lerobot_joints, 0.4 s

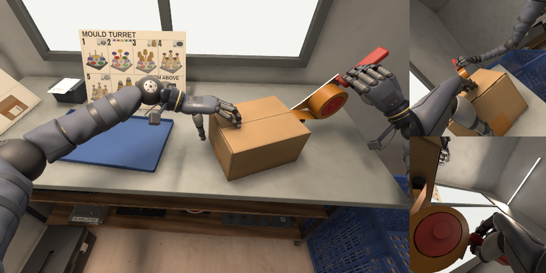R joints 41 38 0 53 141 -70 -140, 686 -397 995, 92 39 0, -28 66 70, 16, tips 14 28 124, 20 59 125, 5 60 125, -12 60 122, -28 59 109. L joints 68 34 -69 88 121 -49 -52, 538 -15 898, -2 -49 -87, -7 87 -49, 96, tips 15 11 123, 21 -101 125, 4 -104 125, -13 -105 121, -28 -103 103. Torso joints 578. Base. Head 4 46. Camera 130 4 1291, 70 4 -72, 6 -100 0
{"right_j1.pos": 41.3, "right_j2.pos": 37.8, "right_j3.pos": -0.1, "right_j4.pos": 53.3, "right_j5.pos": 141.2, "right_j6.pos": -70.3, "right_j7.pos": -139.9, "right_grip.pos": 17, "right_thumb_x.pos": 13.9, "right_thumb_y.pos": 28.2, "right_thumb_z.pos": 124.4, "right_index_x.pos": 20.3, "right_index_y.pos": 59.2, "right_index_z.pos": 125.4, "right_middle_x.pos": 4.6, "right_middle_y.pos": 60.0, "right_middle_z.pos": 125.3, "right_ring_x.pos": -12.4, "right_ring_y.pos": 59.7, "right_ring_z.pos": 122.4, "right_little_x.pos": -28.1, "right_little_y.pos": 59.2, "right_little_z.pos": 109.1, "left_j1.pos": 68.4, "left_j2.pos": 34.0, "left_j3.pos": -68.7, "left_j4.pos": 88.1, "left_j5.pos": 121.0, "left_j6.pos": -49.5, "left_j7.pos": -51.8, "left_grip.pos": 100, "left_thumb_x.pos": 15.2, "left_thumb_y.pos": 11.0, "left_thumb_z.pos": 123.4, "left_index_x.pos": 20.8, "left_index_y.pos": -100.5, "left_index_z.pos": 125.3, "left_middle_x.pos": 3.8, "left_middle_y.pos": -104.5, "left_middle_z.pos": 124.9, "left_ring_x.pos": -12.7, "left_ring_y.pos": -105.2, "left_ring_z.pos": 121.4, "left_little_x.pos": -28.4, "left_little_y.pos": -103.5, "left_little_z.pos": 102.8, "t1.pos": 578.1, "forward.pos": 0.0, "left.pos": 0.0, "turn_left.pos": 0.0, "pan.pos": 3.5, "tilt.pos": 45.8}

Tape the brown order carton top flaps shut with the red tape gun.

{"right_j1.pos": 41.4, "right_j2.pos": 37.7, "right_j3.pos": -0.3, "right_j4.pos": 52.9, "right_j5.pos": 141.3, "right_j6.pos": -70.1, "right_j7.pos": -139.5, "right_grip.pos": 1, "right_thumb_x.pos": 13.7, "right_thumb_y.pos": 60.6, "right_thumb_z.pos": 111.3, "right_index_x.pos": 19.9, "right_index_y.pos": 45.0, "right_index_z.pos": 120.1, "right_middle_x.pos": 4.8, "right_middle_y.pos": 54.9, "right_middle_z.pos": 123.3, "right_ring_x.pos": -11.8, "right_ring_y.pos": 53.9, "right_ring_z.pos": 120.4, "right_little_x.pos": -27.6, "right_little_y.pos": 56.7, "right_little_z.pos": 108.4, "left_j1.pos": 68.7, "left_j2.pos": 33.8, "left_j3.pos": -69.7, "left_j4.pos": 87.5, "left_j5.pos": 120.1, "left_j6.pos": -50.0, "left_j7.pos": -51.3, "left_grip.pos": 87, "left_thumb_x.pos": 15.2, "left_thumb_y.pos": 11.1, "left_thumb_z.pos": 123.7, "left_index_x.pos": 20.4, "left_index_y.pos": -89.7, "left_index_z.pos": 127.3, "left_middle_x.pos": 3.1, "left_middle_y.pos": -98.7, "left_middle_z.pos": 125.7, "left_ring_x.pos": -12.7, "left_ring_y.pos": -105.0, "left_ring_z.pos": 121.4, "left_little_x.pos": -28.5, "left_little_y.pos": -103.7, "left_little_z.pos": 103.0, "t1.pos": 577.9, "forward.pos": 0.2, "left.pos": 0.0, "turn_left.pos": 0.0, "pan.pos": 3.5, "tilt.pos": 45.8}
